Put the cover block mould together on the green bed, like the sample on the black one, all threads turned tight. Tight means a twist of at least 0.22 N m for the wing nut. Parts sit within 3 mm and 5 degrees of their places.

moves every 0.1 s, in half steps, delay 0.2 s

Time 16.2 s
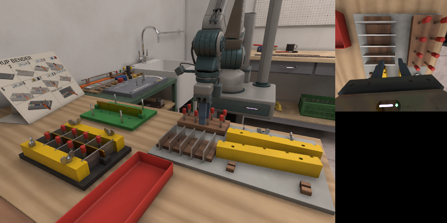C523 R533570380500600500539500592040e563453438

R591500431498496499500
R592502429
R586508435500498500500
R574518446
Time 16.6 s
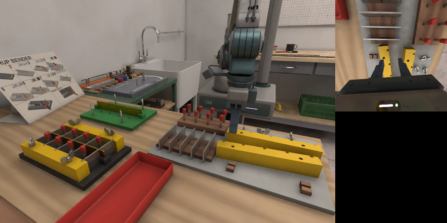C523 R552570366500600500538500593040e570456431

R549528463
R524534482
R506530494
R500518500
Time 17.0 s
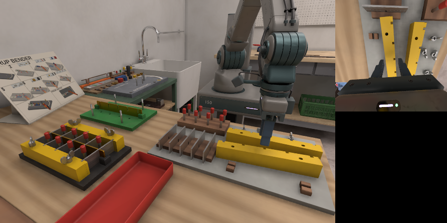C523 R565574357500600501537499593040e575461424

hold
hold
hold
hold
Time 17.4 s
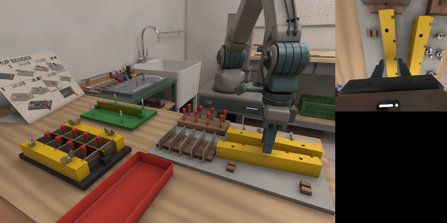C523 R566577356500600500537500593040e575462423

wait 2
R498512499
R498524499
R500534500
R499532502
R499522502
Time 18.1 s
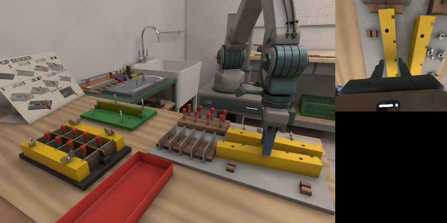C523 R565581356500600500537500593040e575464421

hold
R500502500
hold
hold
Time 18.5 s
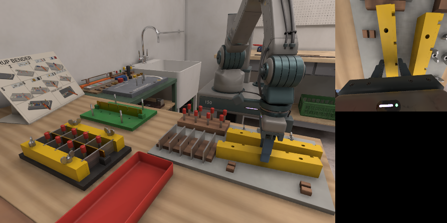C523 R565584356500600500537500593040e575465420

R500500500500500500460
hold
hold
hold
R500490500
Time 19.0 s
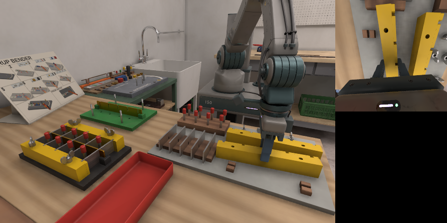C523 R565585356500600500537500593035e575465420

R500474500
R493446503
R483418511
R460408524
R433424540500502500500
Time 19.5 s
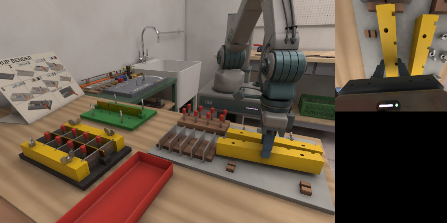C523 R565578357500600500537500593035e575461425

R414452551500504500500
R405474557
R401488559500502500500
R398492560500502500500
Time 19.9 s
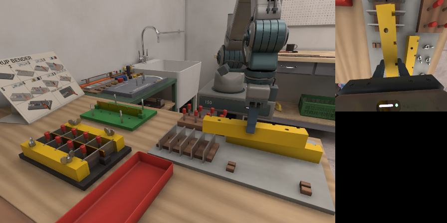C523 R551565365500600500538500592035e569454435

R398494560500504500500
R400492561
R400492561
R398492560502502501500
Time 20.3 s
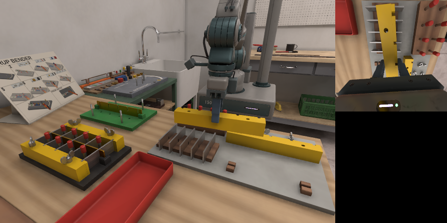C523 R530563377500600500540500592035e561452440

R399492558502504501500
R398494560500504500500
R400492561500504500500
R400492561
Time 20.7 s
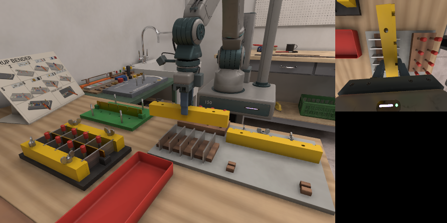C523 R509562388500600500542500591035e554452444

R401492559500502500500
R399494558500504500500
R398492560
R399492558e445518514
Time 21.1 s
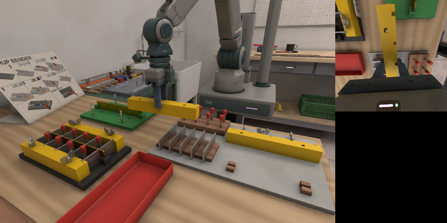C523 R488561401500600500543500590035e544454446

R401492559502502501500
R400494561500504500500
R399492558
R399492558499502502500
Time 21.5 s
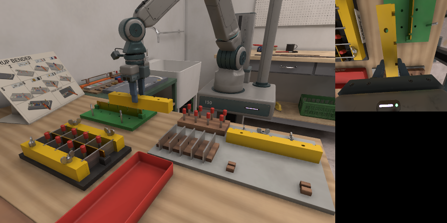C523 R467560412501600500545499589035e533458448

R401494559501502503500
R401498559502502501500
R410506553
R426518543500502500500
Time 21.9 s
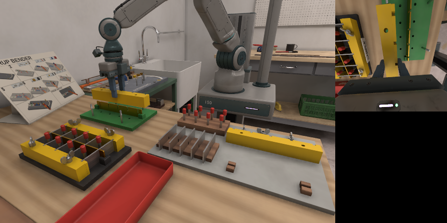C523 R446559424500600500546500589035e520465450

R454528527
R480534513
R496530502
hold
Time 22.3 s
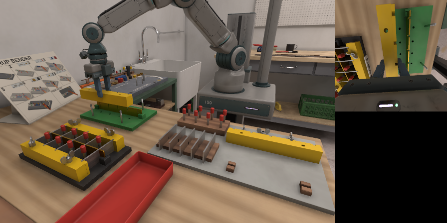C523 R433564432501600500547500588035e511473452

R501502498
R500498500
hold
hold
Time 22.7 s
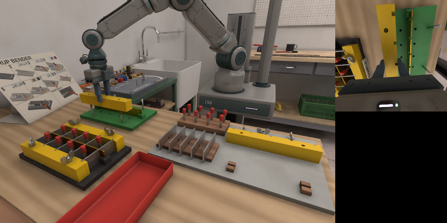C523 R433567432500600500547500588035e511473451

R502496501
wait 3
R500498500
R500500500
R502502501
R502504501
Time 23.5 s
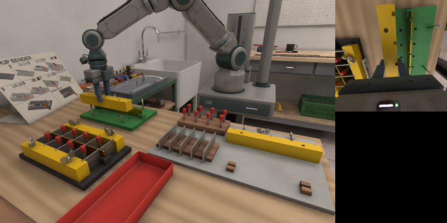C523 R432568432500600500547500588035e511473451

R500506500
R500508500
R500510500
hold
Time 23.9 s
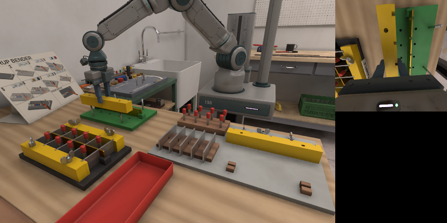C523 R432569432500600500547500588035e510474451

R502502501
hold
hold
hold
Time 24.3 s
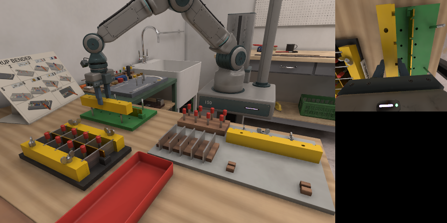C523 R433571432500600500547500588035e510474451

hold
hold
R500496500
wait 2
R502510501
R502524501
R500536500
R501540498
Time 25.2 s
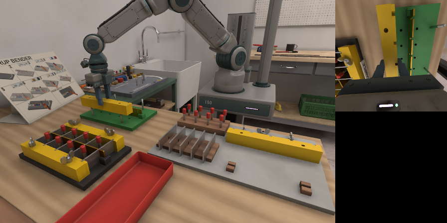C523 R433573432500600500547500588035e510475451

R503542499
R502538501
R502524501
hold
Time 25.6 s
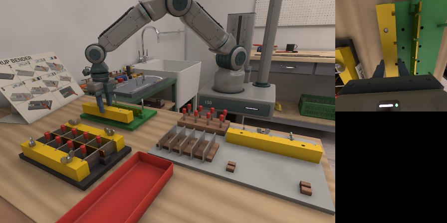C523 R433582432500600500547500588035e507479449

R500498500
hold
hold
R502500501500500500510
R502500501500500500506
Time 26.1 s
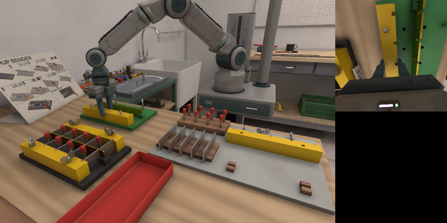C523 R433583432500600500547500588035e507479449

hold
hold
R500490500
R500474500
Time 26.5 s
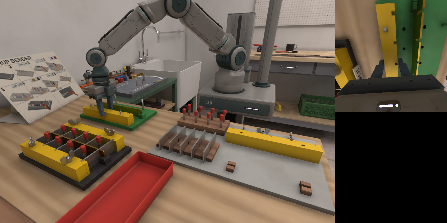C523 R433583432500600500547500588041e507479449

R509454497499496502500
R524436489500492500500
R546436480498482499500
R564454472500470500500
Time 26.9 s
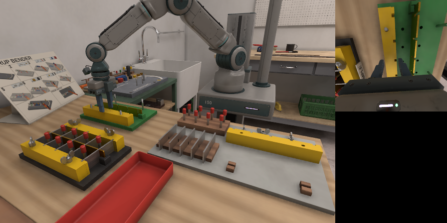C523 R435575432500600500545500589041e510474450

R570478470500462500500
R566490472501460498500
R561498473501460498500
R559500476500458500500
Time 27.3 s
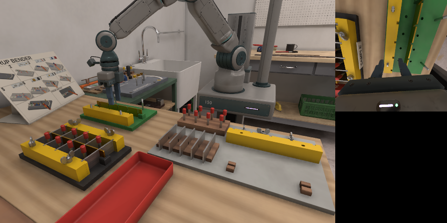C523 R448568426500600500522500597041e520465451

R560500475500458500500
R560500475500460500500
R560500475501460498500
R560500475501460498500
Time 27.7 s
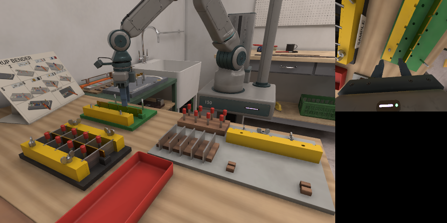C523 R460568421500600500493500600041e527460452

R560500475500460500500
R559500476500460500500
R559500476498460499500
R558498474499458497500
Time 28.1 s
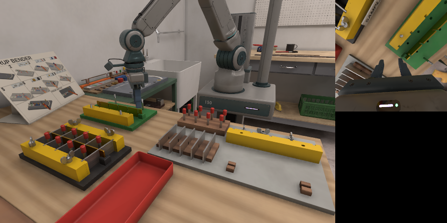C523 R473568416500600500465500594041e532456453

R558500474501460498500
R560500475500460500500
R559500476500460500500
R559500476500458500500
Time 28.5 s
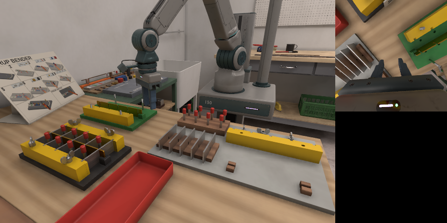C523 R485568411500600500440500580041e537453454

R558500474500458500500
R560500475500460500500
R560498475500460500500
R560500475501460498500
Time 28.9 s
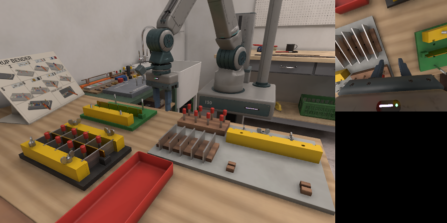C523 R497568406500600500419500559041e542451455

R557500475501460498500
R559500476500460500500
R559500476500460500500
R560500475500460500500
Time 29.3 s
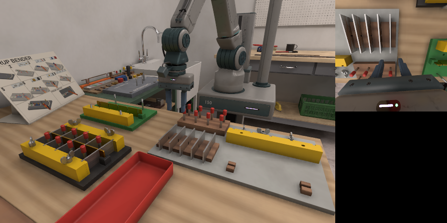C523 R509568401500600500406500533041e546450454

R558500474500458500500
R558500474500458500500
R560500475500460500500
R560500475500460500500
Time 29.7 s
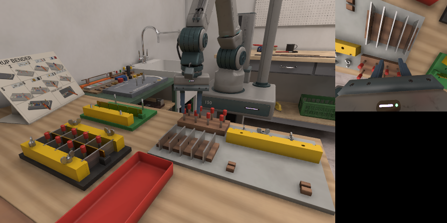C523 R521568396500600500400500504041e549449454

R559500476500460500500
R558500474499460497500
R558500474501460498500
R558500474500460500500
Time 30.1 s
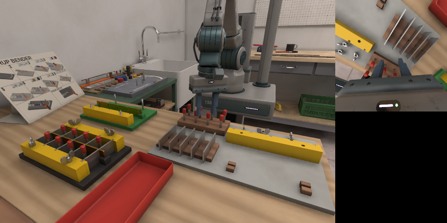C523 R534568391500600500403500476041e552449452

R560500475500458500500
R559500476500458500500
R557500475500460500500
R560500475498460499500e500506486
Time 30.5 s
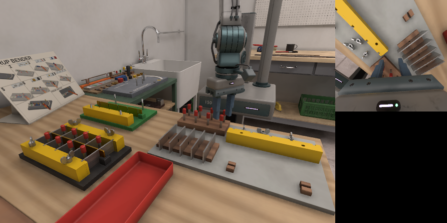C523 R546568386500600500414500449041e554449450

R560500475501460498500
R557500475501460498500
R564502472500460500500
R576504468498460499500
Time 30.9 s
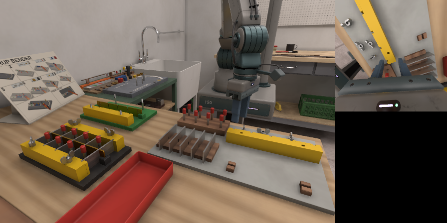C523 R558568381500600500432500426041e555450446

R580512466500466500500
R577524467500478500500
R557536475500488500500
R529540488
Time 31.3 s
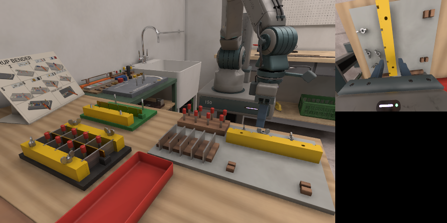C523 R574571375500600500451500413041e557453439

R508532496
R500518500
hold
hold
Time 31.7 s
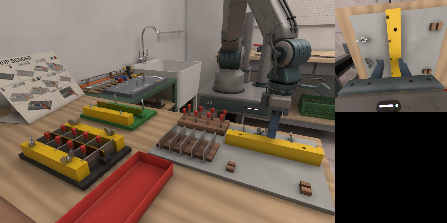C523 R578577373500600500453500412041e558457433

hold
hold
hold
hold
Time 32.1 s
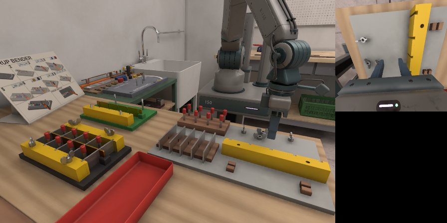C523 R578577373500600500453500412041e558457433

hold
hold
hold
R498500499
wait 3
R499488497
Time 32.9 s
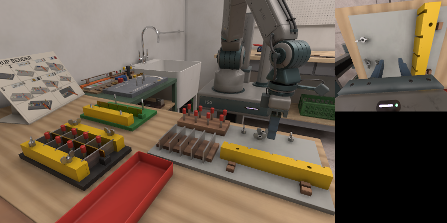C523 R577577373500600500453500412041e558457433

R495476489500502500500
R483466465
R471468442500504500500
R461480421500504500500
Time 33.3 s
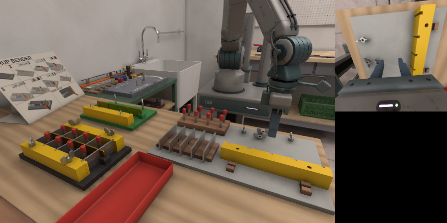C523 R576573370500600500452500412041e557456434

R458494418500504500500
R464510428500504500500
R473522446
R487530470
